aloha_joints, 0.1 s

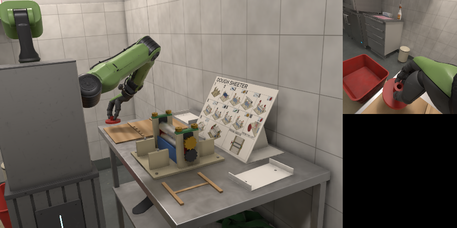R joints -39 120 96 29 121, 494 -347 77, -12 35 -93, 94 34 0, 18, tips 14 29 124, 24 62 126, 6 63 125, -10 42 56. Torso joints 632. Base. Camera -1063 8 533, 88 -39 -28, -42 -90 -6
[-0.674, 2.097, 1.670, 0.502, 2.115, 0.19, 0.014, 0.029, 0.124, 0.024, 0.062, 0.126, 0.006, 0.063, 0.125, -0.010, 0.042, 0.056, 0.632, 0.000, 0.000, 0.000]

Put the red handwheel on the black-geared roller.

[-0.679, 2.096, 1.671, 0.497, 2.112, 0.03, 0.016, 0.043, 0.120, 0.023, 0.054, 0.124, 0.006, 0.058, 0.123, -0.010, 0.042, 0.056, 0.643, 0.000, 0.000, 0.000]
